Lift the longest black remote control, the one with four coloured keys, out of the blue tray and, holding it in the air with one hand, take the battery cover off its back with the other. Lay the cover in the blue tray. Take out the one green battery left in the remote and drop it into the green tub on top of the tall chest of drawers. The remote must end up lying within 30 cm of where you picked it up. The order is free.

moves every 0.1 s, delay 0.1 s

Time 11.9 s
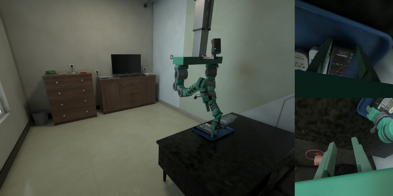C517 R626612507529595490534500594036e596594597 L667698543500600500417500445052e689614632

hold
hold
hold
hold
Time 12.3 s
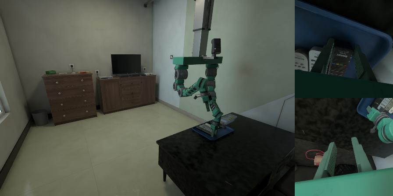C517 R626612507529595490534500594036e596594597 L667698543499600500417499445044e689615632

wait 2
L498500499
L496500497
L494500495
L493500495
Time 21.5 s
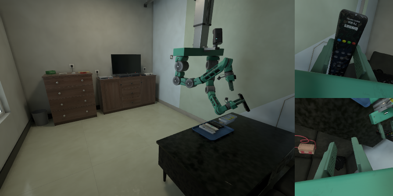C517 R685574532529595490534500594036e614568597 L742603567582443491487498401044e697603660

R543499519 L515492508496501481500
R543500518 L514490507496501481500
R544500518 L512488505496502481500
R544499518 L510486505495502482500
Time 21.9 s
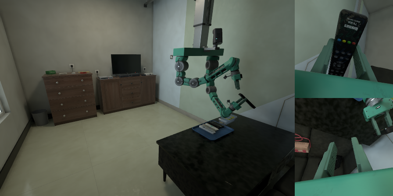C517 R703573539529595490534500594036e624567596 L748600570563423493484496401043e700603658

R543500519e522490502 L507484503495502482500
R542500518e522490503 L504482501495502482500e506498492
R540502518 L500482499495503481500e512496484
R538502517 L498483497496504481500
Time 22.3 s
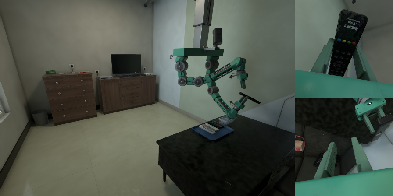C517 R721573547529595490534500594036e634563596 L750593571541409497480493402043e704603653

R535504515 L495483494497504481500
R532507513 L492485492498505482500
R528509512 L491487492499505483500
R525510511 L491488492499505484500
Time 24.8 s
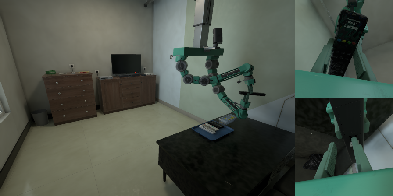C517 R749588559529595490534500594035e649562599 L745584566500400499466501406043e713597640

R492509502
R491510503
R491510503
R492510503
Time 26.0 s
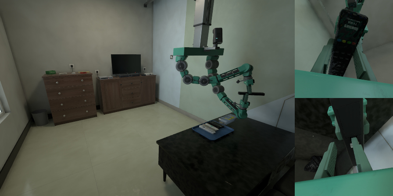C517 R746589559526596491535499594035e648562600 L743585567498400499466501406044e713597641

R495510502502499507500
R495510502502499507500
hold
R494510503501499506500
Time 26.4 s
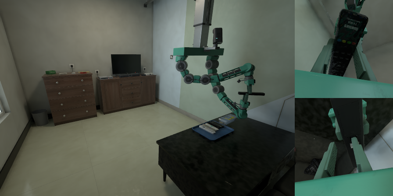C517 R746589559521598493535499594035e650559599 L743585567498400499466501406043e713597641

hold
hold
R495510502
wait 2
R497510501500498500500
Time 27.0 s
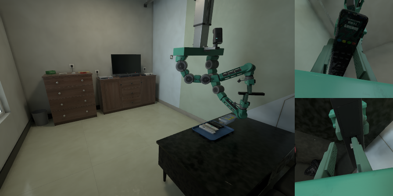C517 R746589559520598493535500594035e651558598 L743585567498400499466501406043e713597641

R499511501498498497500
R500511500497499494500
R500511500496499492500
R497511500497499495500
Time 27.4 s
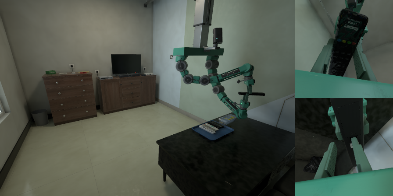C517 R747589559527596491534499594035e649562599 L744585567499400499466501406043e713597640

R493511502
R492511502500500502500
R493512503
R493512503
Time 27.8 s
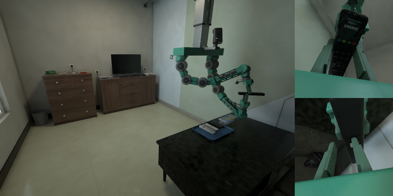C517 R746589559534593488534500594035e645567601 L743585567499400499466501406043e713597641

R494512503501499505500
R494512502501498506500
R495512502502498507500
R494512502502499507500
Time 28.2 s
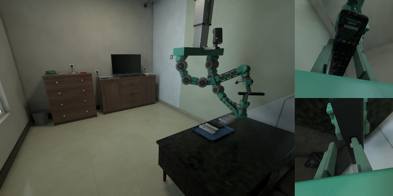C517 R746589559533594488534500594035e645567601 L743585567498400499466501406044e713597641

R494512503502499507500
R494512503501499507500
R494512503501499507500
R494512503502499508500
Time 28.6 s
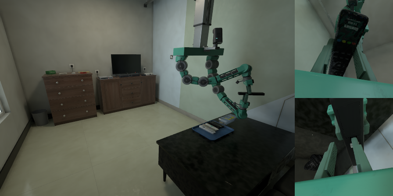C517 R746589559529595490535499594035e647564600 L743585567498400499466501406043e713597641

R494512502502498508500
R494512502502498507500
R494512502502499507500
R494512503502499507500
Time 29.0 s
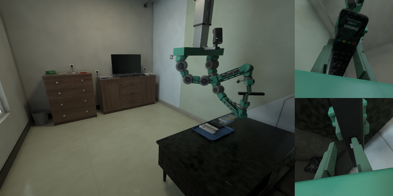C517 R746589559525597492534499594035e649561599 L743585567498400499466501406043e713597641

R494512503501499508500
R494512502501499507500
hold
R494512502
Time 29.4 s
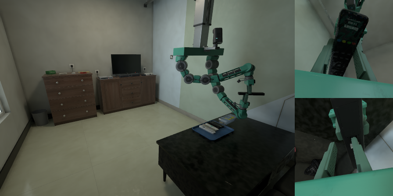C517 R746589560520598493535500594035e651559599 L743585567498400499466501406043e713597641

hold
hold
R496511502500498501500
R498511501498498498500
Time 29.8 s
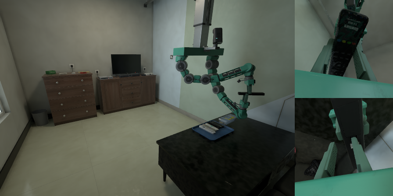C517 R746589559520598493535499594035e651558599 L743585567498400499466501406043e713597641

R500510500497499494500
R500509500496499491500
R497509501497499493500
R494510502498499498500
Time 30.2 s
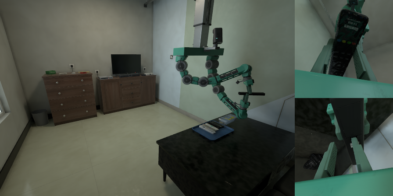C517 R747589559533594489534499594035e647565600 L744585567499400499466501406043e713597640

R493511502
R493511503
hold
R494512503501499505500
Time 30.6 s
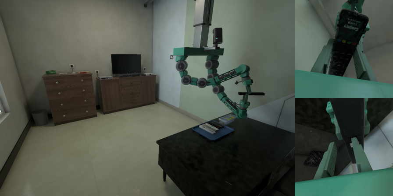C517 R746589559536593487534500594035e644568601 L743585567498400499466501406044e713597641

R494511503502499506500
R494511503502499506500
R494511503502499507500
R494511503502499507500
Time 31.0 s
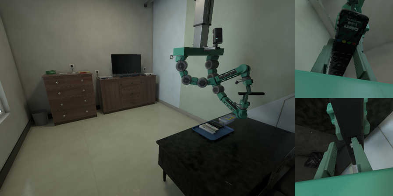C517 R746589559533594488535499594035e645567601 L743585567498400499466501406044e713597641

R494511503502498507500
R494511503502498507500
R494511503502499508500
hold
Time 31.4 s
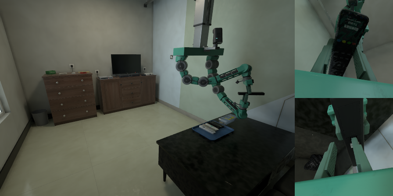C517 R746589559529595490535499594035e647565600 L743585567498400499466501406043e713597641

R494510503502499507500
R494510503502498507500
R494510503502498507500
hold
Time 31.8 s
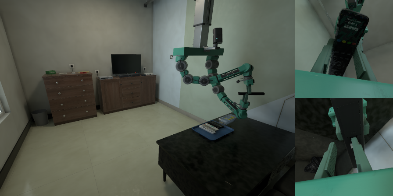C517 R746589559525597492534499594035e649562599 L743585567498400499466501406043e713597641

R494511503501499505500
hold
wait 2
R496509502
R497508502
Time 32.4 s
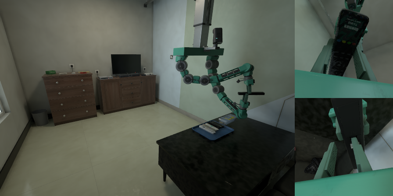C517 R745589559523597492535500594035e649561599 L743585567498400499466501406043e713597641

R498506501
R500504501
R501502500
R501501500
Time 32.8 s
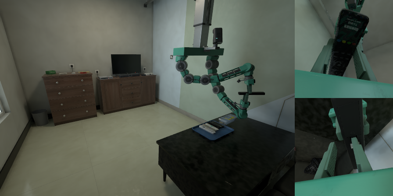C517 R746588559522597492534500594035e651559599 L744584567499400500466501406043e713597640

R501500500
R501499500500499501500
R500498500
R500498500
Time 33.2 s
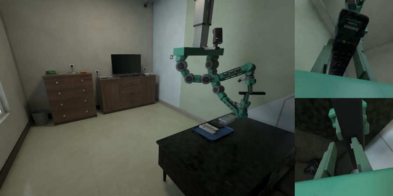C517 R747587559521598493534500594035e652558598 L745583566500400500466500406043e713597640

R499499500500500500500
hold
R499500501
hold
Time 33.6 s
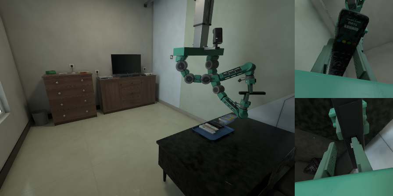C517 R747587559521597492534500594036e652558598 L745583566500400500466500406043e713597640

hold
R500499500500500502500
R499499500501500504500
R499498500502500505500
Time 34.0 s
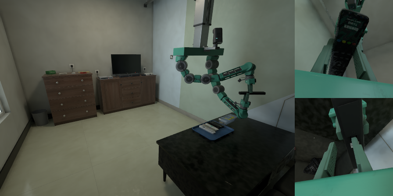C517 R747587559521598492534500594036e652557598 L745583566500400500466500406043e713597640

R500497500503499506500
R501497500502499506500
R503498499501500505503
R502498500501500504500
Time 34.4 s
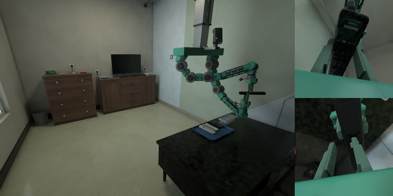C517 R747586559513599495533500594036e656551597 L745583566500400500466500406043e713597640

R499496502502500504500
R494497507502500503500
R489498512501500502500
R484501517e488509510
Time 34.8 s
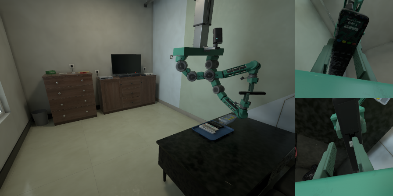C517 R747585560508600498534500594039e658546596 L745583566500400500466500406043e713597640

R483501518
R486502515
R491501510
R496500505
